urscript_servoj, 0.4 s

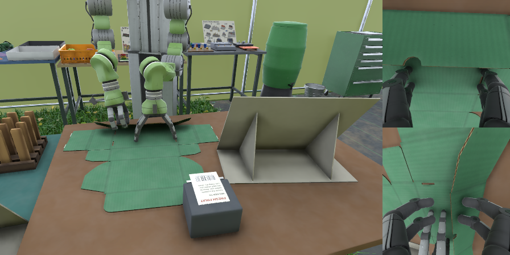R joints -28 9 39 60 47 -115 -131, 533 90 42, 15 26 -95, -93 -29 -23, 47, tips 18 -28 130, 18 35 128, -18 29 131, -18 -28 131. L joints 2 -12 59 59 39 -122 -29, 522 221 17, 13 5 -99, -36 93 0, 126, tips 18 75 146, 18 -74 146, -18 -74 147, -18 74 147. Torso joints 662. Base. Camera 1322 500 486, -88 -15 -45, -19 98 3
servoj([-0.4919, 0.1607, 0.6797, 1.0511, 0.8179, -2.0024, -2.2828]) # right
rq_move(160) # right
set_thumb([0.018, -0.028, 0.130]) # right
set_index([0.018, 0.035, 0.128]) # right
set_middle([-0.018, 0.029, 0.131]) # right
set_ring([-0.018, -0.028, 0.131]) # right
servoj([0.0299, -0.2132, 1.0272, 1.0300, 0.6859, -2.1234, -0.5067]) # left
rq_move(0) # left
set_thumb([0.018, 0.075, 0.146]) # left
set_index([0.018, -0.074, 0.146]) # left
set_middle([-0.018, -0.074, 0.147]) # left
set_ring([-0.018, 0.074, 0.147]) # left
set_torso([0.662])
set_base([0.000, 0.000, 0.0000])

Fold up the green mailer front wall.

servoj([-0.4931, 0.0875, 0.7370, 1.1122, 0.8530, -2.0471, -2.2621]) # right
rq_move(203) # right
set_index([0.018, 0.013, 0.131]) # right
set_ring([-0.018, -0.029, 0.131]) # right
servoj([0.0296, -0.2144, 0.9893, 1.0342, 0.6564, -2.0771, -0.5337]) # left
rq_move(16) # left
set_thumb([0.019, 0.054, 0.152]) # left
set_index([0.018, -0.046, 0.153]) # left
set_torso([0.660])
set_base([0.000, 0.000, 0.0001])
